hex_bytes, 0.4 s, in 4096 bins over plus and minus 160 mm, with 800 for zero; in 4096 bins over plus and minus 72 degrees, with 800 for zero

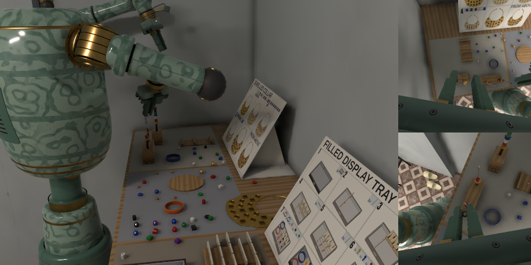R -207 388 1393, -32 87 39, 77 0 64, 10. L -160 183 1643, 38 92 -10, -24 0 -97, 26. Base. Camera 591, -1 32 95, 100 4 0

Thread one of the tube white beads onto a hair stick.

876802862800800800ED0800800800800800800C28800800800
